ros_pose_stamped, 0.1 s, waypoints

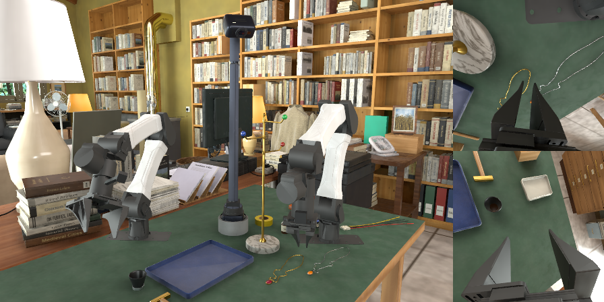R 319 -309 127, 59 -1 -81, 62 -64 45, 75. L 188 199 45, 6 -1 -100, 26 97 0, 19. Camera 1109 42 466, -98 -6 -18, -6 100 -1
right_pose: {position: {x: 0.3189, y: -0.3086, z: 0.1270}, orientation: {x: 0.863, y: 0.400, z: 0.278, w: 0.133}}
right_gripper: {position: 0.0750}
left_pose: {position: {x: 0.1882, y: 0.1994, z: 0.0446}, orientation: {x: 0.129, y: 0.991, z: -0.002, w: 0.028}}
left_gripper: {position: 0.0190}

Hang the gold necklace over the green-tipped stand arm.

left_pose: {position: {x: 0.1923, y: 0.1995, z: 0.0315}, orientation: {x: 0.136, y: 0.991, z: -0.001, w: 0.006}}
